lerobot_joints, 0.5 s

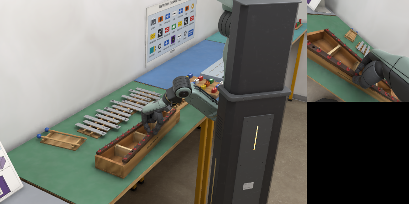R joints -105 -10 140 -34 -108 43, 91 338 96, 2 -2 -100, 71 70 0, 2, tips 20 42 148, 22 71 150, 8 54 76, -14 52 67. Torso joints 610. Base. Camera -1387 787 994, 86 -26 -44, -28 -96 3
{"j1.pos": -105.2, "j2.pos": -10.2, "j3.pos": 140.1, "j4.pos": -33.9, "j5.pos": -107.6, "j6.pos": 42.9, "grip.pos": 2, "thumb_x.pos": 19.9, "thumb_y.pos": 41.7, "thumb_z.pos": 148.3, "index_x.pos": 21.7, "index_y.pos": 71.4, "index_z.pos": 149.8, "middle_x.pos": 8.0, "middle_y.pos": 53.9, "middle_z.pos": 75.9, "ring_x.pos": -13.7, "ring_y.pos": 51.8, "ring_z.pos": 67.3, "t1.pos": 610.0, "forward.pos": 0.0, "left.pos": 0.0, "turn_left.pos": 0.0}

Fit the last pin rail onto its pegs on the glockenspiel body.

{"j1.pos": -105.8, "j2.pos": -11.2, "j3.pos": 139.3, "j4.pos": -34.5, "j5.pos": -105.7, "j6.pos": 44.2, "grip.pos": 0, "thumb_x.pos": 22.0, "thumb_y.pos": 53.7, "thumb_z.pos": 144.5, "index_x.pos": 23.1, "index_y.pos": 60.4, "index_z.pos": 146.2, "middle_x.pos": 8.0, "middle_y.pos": 53.9, "middle_z.pos": 75.8, "ring_x.pos": -13.7, "ring_y.pos": 51.0, "ring_z.pos": 67.6, "t1.pos": 610.0, "forward.pos": 0.0, "left.pos": 0.0, "turn_left.pos": 0.0}
